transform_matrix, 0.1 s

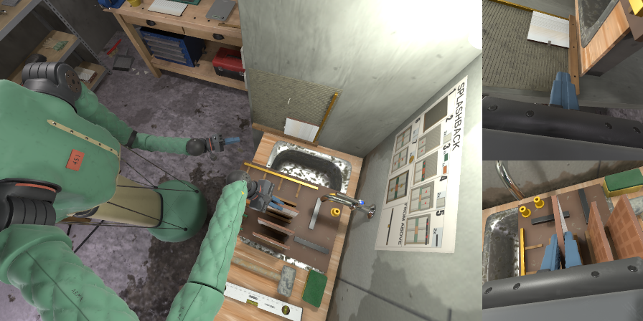R 812 -246 207, 65 -35 -67, -49 -87 -1, 9. L 674 122 101, 98 10 -14, -14 -1 -99, 0. Base. Camera 734 -380 1053, -5 38 -93, 99 -12 -10
right matrix: 0.582 -0.485 0.652 0.812 -0.331 -0.874 -0.355 -0.246 0.742 -0.009 -0.670 0.207; gripper: 0.009
left matrix: 0.105 -0.140 0.985 0.674 -0.995 -0.015 0.104 0.122 0.000 -0.990 -0.141 0.101; gripper: 0.000
base: 0.000 0.000 0.000

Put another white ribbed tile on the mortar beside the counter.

right matrix: 0.560 -0.484 0.673 0.805 -0.361 -0.873 -0.328 -0.197 0.746 -0.059 -0.663 0.218; gripper: 0.000
left matrix: 0.105 -0.141 0.984 0.674 -0.994 -0.015 0.104 0.122 0.000 -0.990 -0.142 0.101
